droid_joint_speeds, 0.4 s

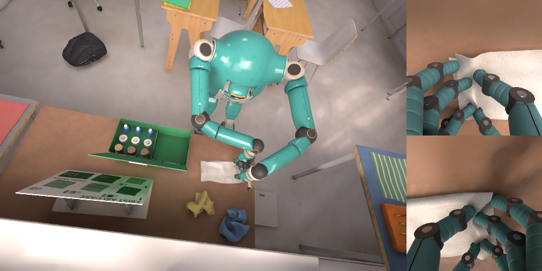R joints 90 13 -64 77 57 -92 -15, 480 103 19, 10 0 -100, -6 100 0, 8, tips 0 -7 146, 12 29 147, -12 7 147. L joints 95 41 -75 74 -95 82 -34, 558 112 19, -10 0 -99, 7 -100 -1, 8, tips 0 7 146, 12 -27 147, -12 -10 147. Torso joints 391. Base. Camera 846 -265 1028, -45 12 -89, -11 98 18

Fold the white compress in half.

[0.00, 0.00, 0.00, -0.01, 0.00, 0.00, 0.00, 1.00, 0.000, 0.031, -0.017, 0.000, -0.026, -0.007, 0.000, -0.023, -0.012, 0.00, 0.00, 0.00, 0.00, 0.00, 0.00, 0.00, 1.00, 0.000, -0.006, -0.001, 0.000, 0.000, 0.000, 0.000, 0.014, 0.001, 0.000, 0.000, 0.000, 0.000]
